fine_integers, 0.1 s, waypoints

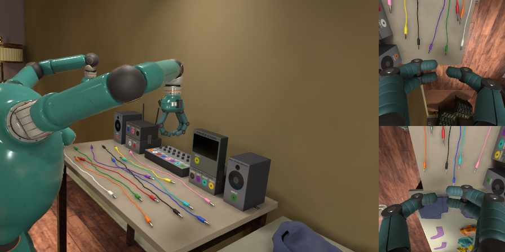R 414 -373 295, -1 -13 -99, 100 2 -1, 14, tips 0 -16 129, 12 15 130, -12 15 130. L 404 385 292, -2 14 -99, -100 0 2, 14, tips 0 16 130, 12 -15 131, -12 -15 131. Base. Camera -187 -1140 554, 65 73 -22, 76 -64 9
41423,-37337,29507,21386,21808,-1447,1387,0,-1618,12924,1151,1479,13034,-1152,1479,13034,40418,38495,29151,-21575,21531,1757,1358,0,1568,12990,1152,-1500,13084,-1151,-1501,13084,0,0,0

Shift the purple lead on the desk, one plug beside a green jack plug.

42170,-35326,28054,21219,21946,-1351,1436,0,-1636,12953,1152,1413,12969,-1152,1412,12969,40807,38932,27625,-21536,21551,1665,1272,0,1551,12984,1151,-1419,13090,-1152,-1419,13090,10,-2,1
